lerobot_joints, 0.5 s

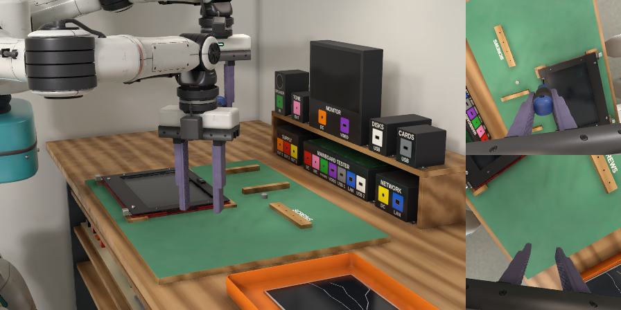R joints 101 71 -103 116 -88 86 -11, 395 -332 98, 0 0 -100, 82 -57 0, 50. L joints 108 -9 -101 54 -68 89 -32, 497 -84 193, 0 0 -100, -100 7 0, 31. Torso joints 333. Base. Camera 112 -1463 489, 28 93 -25, 96 -29 -2
{"right_j1.pos": 101.0, "right_j2.pos": 71.1, "right_j3.pos": -102.9, "right_j4.pos": 116.4, "right_j5.pos": -88.1, "right_j6.pos": 86.2, "right_j7.pos": -10.6, "right_grip.pos": 39, "left_j1.pos": 107.9, "left_j2.pos": -9.3, "left_j3.pos": -101.0, "left_j4.pos": 54.4, "left_j5.pos": -67.6, "left_j6.pos": 89.4, "left_j7.pos": -32.1, "left_grip.pos": 24, "t1.pos": 333.3, "forward.pos": 0.0, "left.pos": 0.0, "turn_left.pos": 0.0}

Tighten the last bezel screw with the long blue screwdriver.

{"right_j1.pos": 101.0, "right_j2.pos": 71.1, "right_j3.pos": -102.9, "right_j4.pos": 116.4, "right_j5.pos": -88.1, "right_j6.pos": 86.2, "right_j7.pos": -10.6, "right_grip.pos": 39, "left_j1.pos": 110.3, "left_j2.pos": -9.8, "left_j3.pos": -105.3, "left_j4.pos": 54.9, "left_j5.pos": -62.8, "left_j6.pos": 87.0, "left_j7.pos": 27.7, "left_grip.pos": 0, "t1.pos": 333.3, "forward.pos": 0.1, "left.pos": 0.1, "turn_left.pos": 0.0}
